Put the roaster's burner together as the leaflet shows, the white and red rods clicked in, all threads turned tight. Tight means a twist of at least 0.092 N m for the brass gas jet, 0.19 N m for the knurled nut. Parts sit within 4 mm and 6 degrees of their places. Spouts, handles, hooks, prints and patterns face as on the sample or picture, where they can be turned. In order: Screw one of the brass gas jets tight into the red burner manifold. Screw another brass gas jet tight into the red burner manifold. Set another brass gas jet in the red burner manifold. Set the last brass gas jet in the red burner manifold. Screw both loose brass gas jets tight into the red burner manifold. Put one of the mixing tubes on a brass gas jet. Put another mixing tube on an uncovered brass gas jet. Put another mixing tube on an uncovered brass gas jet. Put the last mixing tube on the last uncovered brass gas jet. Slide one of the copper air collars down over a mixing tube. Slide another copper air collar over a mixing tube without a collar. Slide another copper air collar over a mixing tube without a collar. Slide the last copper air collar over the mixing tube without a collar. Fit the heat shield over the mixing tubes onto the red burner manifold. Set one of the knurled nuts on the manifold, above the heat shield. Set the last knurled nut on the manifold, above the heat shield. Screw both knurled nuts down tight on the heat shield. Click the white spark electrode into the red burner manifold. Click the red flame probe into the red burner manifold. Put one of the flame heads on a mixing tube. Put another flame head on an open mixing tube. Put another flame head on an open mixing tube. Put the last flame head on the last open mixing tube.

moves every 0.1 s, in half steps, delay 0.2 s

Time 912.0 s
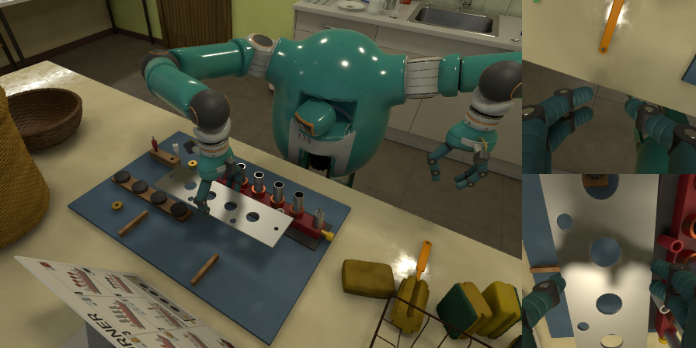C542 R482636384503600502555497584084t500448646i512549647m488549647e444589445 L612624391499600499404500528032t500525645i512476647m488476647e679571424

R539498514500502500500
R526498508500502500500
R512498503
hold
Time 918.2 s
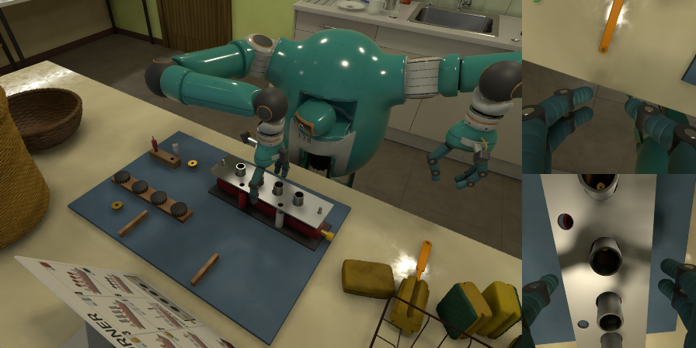C542 R510646406503600503559496581104t500438646i512560647m488560647e446593442 L612624391499600499404500528032t500525645i512476647m488476647e679571424

R465456498
R439462498
R452480499
R483494500500498500500
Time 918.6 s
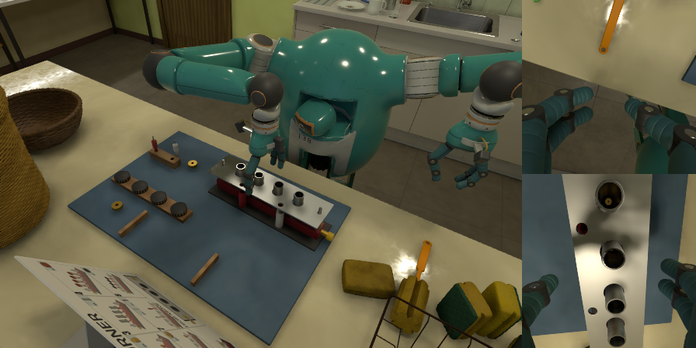C542 R505637406503600503559496581104t500438646i512560647m488560647e444589444 L612624391499600499404499528032t500525645i512476647m488476647e679571424

hold
R503500499500500500500
R494500498t500505500i500496500m500497500
R456494497t500513500i500488500m500489500e481492528
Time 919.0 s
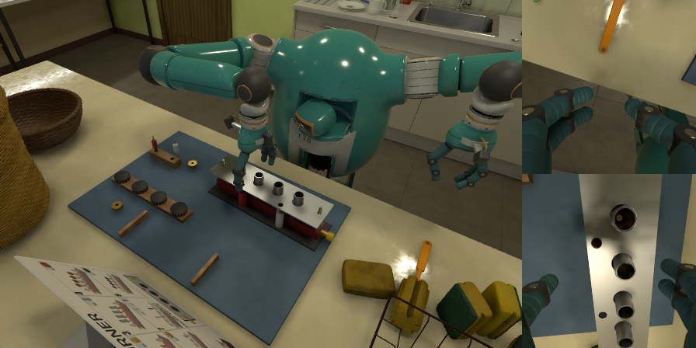C542 R501635406503600503558496581104t500438646i512560647m488560647e441588448 L612624391499600499404499528032t500525645i512476647m488476647e679571424

R417488497
R400490498498498499500i500488500m500489500
R396496497t500504500i500488500m500489500
R397496496499498502500t500504500i500488500m500489500
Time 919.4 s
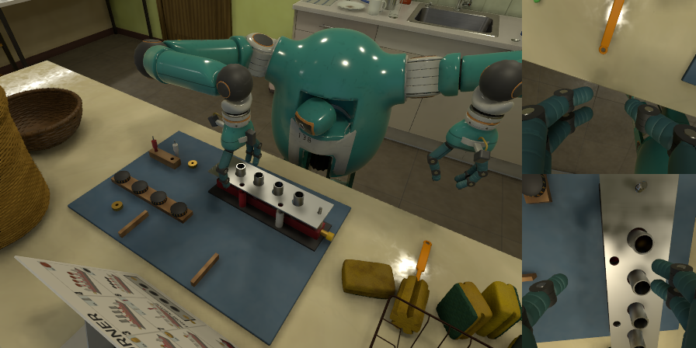C542 R489633405503600503558496581083t500450646i512550647m488550647e437586454 L612623391499600499404500528032t500525645i512476647m488476647e679570424

R399498497t500506500i500488500m500489500
R399500497t500508500i500488500m500488500
R399500497499498502500t500508500i500489500m500488500
R399500497t500511500i500495500m500495500
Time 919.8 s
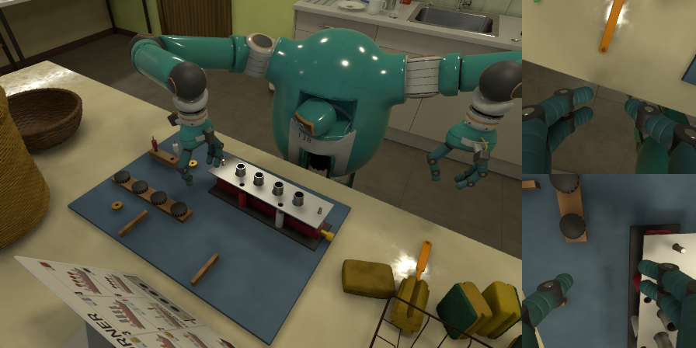C542 R470633405503600502557497582067t500454646i512537647m488539647e430587466 L612624391499600499404500528032t500525645i512476647m488476647e679571424

R399502497t500512500i500496500m500494500
R399506497t500504500i500499500m500498500
R399514497499498502500t500507498i500491498m500490498
R406528497t500504500i500499500m500498500
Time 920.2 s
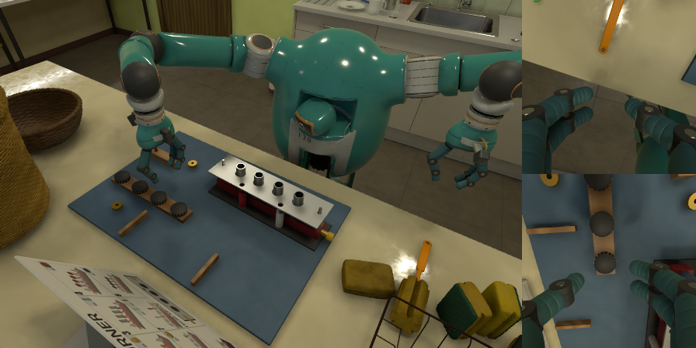C542 R447633404503600501556497583046t500466646i512529647m488530647e427588474 L612624391499600499404500528032t500525645i512476647m488476647e679571424

R410544497499498502500t500508499i500495499m500494499
R419556499t500516496i500490497m500490497
R427560497t500500501i500502500m500502500
R439554498499498502500t500496501i500505501e499514497
